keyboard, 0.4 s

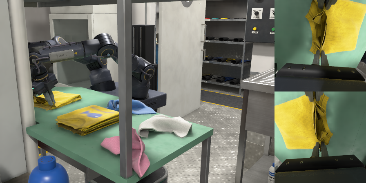R -502 371 1304, 15 97 21, -56 26 -79, 6. L -389 372 1227, 20 94 28, 54 -34 77, 5. Base. Camera 1267, 0 26 97, 100 0 0

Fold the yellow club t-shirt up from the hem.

R> a1 s3 k2 j1 z27 L> a2 s3 k2 j1 z27
